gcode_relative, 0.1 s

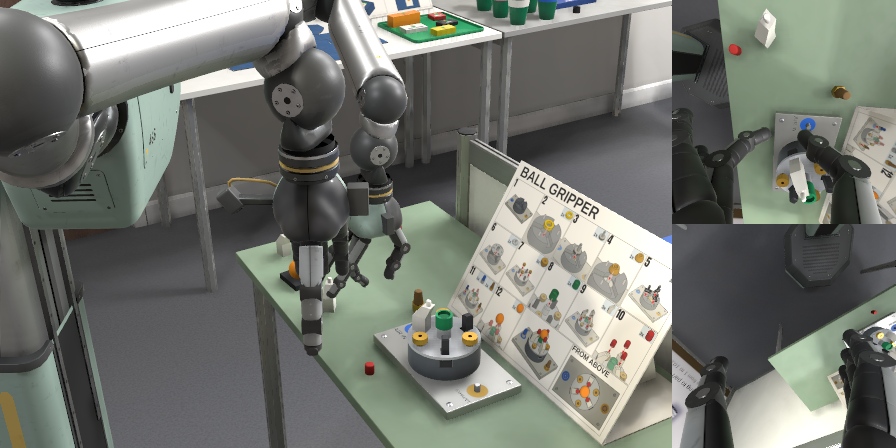R 360 -302 396, 0 0 -100, 0 100 0, 126, tips 0 -75 145, 23 74 147, 0 74 147, -23 74 147. L 413 198 125, -1 -1 -100, 88 47 -1, 30, tips 0 25 145, 23 -98 133, 0 -23 147, -23 -94 136. Base. Camera 440 -1092 897, -6 88 -46, 100 5 -4

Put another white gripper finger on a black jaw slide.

T2 G91 G1 X-19.6 Y18.7 Z-3.8 A0.0 B0.0 C-8.5 S30.4
T2 M100 (ring) 0.0 -1.0 -0.4
